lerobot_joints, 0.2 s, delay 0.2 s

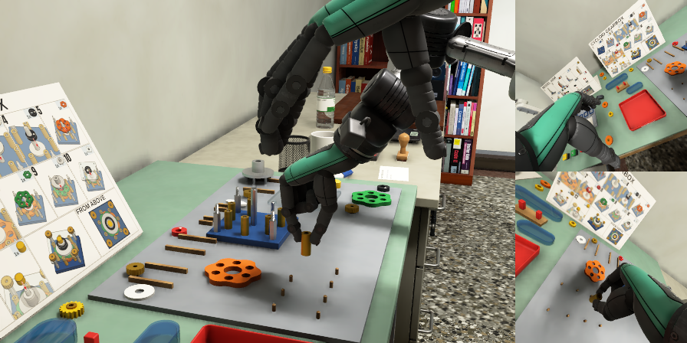R joints 124 29 -104 119 -115 87 -74, 499 -28 94, 0 1 -100, 97 -24 0, 2, tips 15 34 124, 16 57 126, 6 45 63, -10 42 56, -22 41 51. L joints 116 82 -53 126 93 -100 43, 423 292 307, 0 0 -100, -100 0 0, 96, tips 15 12 123, 21 -106 124, 4 -106 125, -13 -107 122, -28 -104 102. Torso joints 130. Base. Camera 401 732 408, 21 -94 -28, -98 -22 1
{"right_j1.pos": 124.5, "right_j2.pos": 29.2, "right_j3.pos": -103.8, "right_j4.pos": 119.4, "right_j5.pos": -114.7, "right_j6.pos": 87.1, "right_j7.pos": -73.7, "right_grip.pos": 2, "right_thumb_x.pos": 15.0, "right_thumb_y.pos": 33.8, "right_thumb_z.pos": 124.2, "right_index_x.pos": 15.9, "right_index_y.pos": 56.7, "right_index_z.pos": 125.6, "right_middle_x.pos": 6.4, "right_middle_y.pos": 44.6, "right_middle_z.pos": 63.1, "right_ring_x.pos": -10.2, "right_ring_y.pos": 41.7, "right_ring_z.pos": 56.5, "right_little_x.pos": -21.6, "right_little_y.pos": 41.3, "right_little_z.pos": 51.4, "left_j1.pos": 116.4, "left_j2.pos": 82.1, "left_j3.pos": -53.4, "left_j4.pos": 126.2, "left_j5.pos": 93.0, "left_j6.pos": -100.0, "left_j7.pos": 43.3, "left_grip.pos": 100, "left_thumb_x.pos": 15.1, "left_thumb_y.pos": 12.0, "left_thumb_z.pos": 123.1, "left_index_x.pos": 21.1, "left_index_y.pos": -105.7, "left_index_z.pos": 124.2, "left_middle_x.pos": 4.0, "left_middle_y.pos": -106.2, "left_middle_z.pos": 125.3, "left_ring_x.pos": -12.5, "left_ring_y.pos": -106.9, "left_ring_z.pos": 121.6, "left_little_x.pos": -28.1, "left_little_y.pos": -104.4, "left_little_z.pos": 102.2, "t1.pos": 130.3, "forward.pos": 0.0, "left.pos": 0.0, "turn_left.pos": 0.0}

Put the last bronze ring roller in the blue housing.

{"right_j1.pos": 128.0, "right_j2.pos": 43.9, "right_j3.pos": -105.5, "right_j4.pos": 119.2, "right_j5.pos": -113.5, "right_j6.pos": 85.1, "right_j7.pos": -83.9, "right_grip.pos": 0, "right_thumb_x.pos": 16.8, "right_thumb_y.pos": 48.7, "right_thumb_z.pos": 119.1, "right_index_x.pos": 17.9, "right_index_y.pos": 42.8, "right_index_z.pos": 120.5, "right_middle_x.pos": 6.3, "right_middle_y.pos": 44.1, "right_middle_z.pos": 63.1, "right_ring_x.pos": -10.3, "right_ring_y.pos": 42.8, "right_ring_z.pos": 55.9, "right_little_x.pos": -21.0, "right_little_y.pos": 40.9, "right_little_z.pos": 51.8, "left_j1.pos": 116.4, "left_j2.pos": 82.0, "left_j3.pos": -53.4, "left_j4.pos": 126.3, "left_j5.pos": 92.9, "left_j6.pos": -100.1, "left_j7.pos": 43.3, "left_grip.pos": 100, "left_thumb_x.pos": 15.1, "left_thumb_y.pos": 12.0, "left_thumb_z.pos": 123.1, "left_index_x.pos": 21.1, "left_index_y.pos": -105.7, "left_index_z.pos": 124.2, "left_middle_x.pos": 4.0, "left_middle_y.pos": -106.2, "left_middle_z.pos": 125.3, "left_ring_x.pos": -12.5, "left_ring_y.pos": -106.9, "left_ring_z.pos": 121.6, "left_little_x.pos": -28.1, "left_little_y.pos": -104.4, "left_little_z.pos": 102.2, "t1.pos": 130.5, "forward.pos": 0.0, "left.pos": -0.1, "turn_left.pos": 0.0}
